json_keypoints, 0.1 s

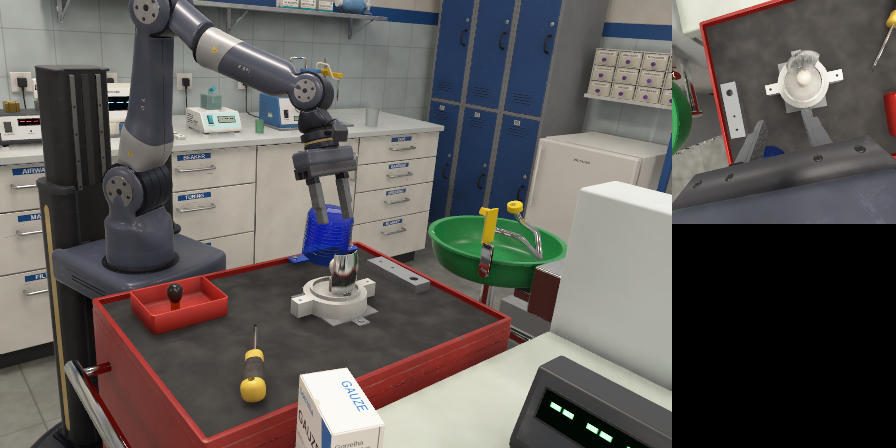R 514 92 1032, 36 -7 -93, -19 -98 0, 50. Camera 1087 -727 1358, -54 78 -33, 81 59 7
{"arm": {"points": [469.8, 100.3, 1143.3, 520.3, 126.4, 1031.9, 506.8, 57.2, 1031.8]}}

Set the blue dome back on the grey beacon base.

{"arm": {"points": [436.0, 147.1, 1141.3, 488.7, 188.9, 1028.7, 463.9, 85.9, 1028.7]}}
